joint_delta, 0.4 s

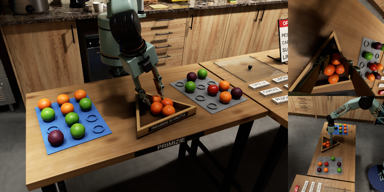R joints 26 58 77 24 57 -41, 874 -291 71, 0 37 -93, 0 93 37, 60. Torso joints 149. Base. Camera 1545 -789 591, -70 47 -53, 55 84 2

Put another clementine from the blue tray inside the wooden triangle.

R529460521449514446507 B500500500
